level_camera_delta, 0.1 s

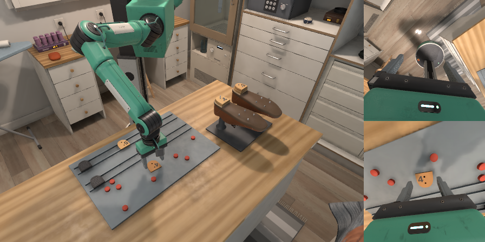R -114 750 619, 0 100 0, -82 0 -58, 66. L 233 426 1558, 0 100 0, -12 0 -99, 110. Base. Camera 797, 0 65 76, 100 0 0

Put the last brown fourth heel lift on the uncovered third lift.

R501501500500501500500 L500500500500500500500 B500500500
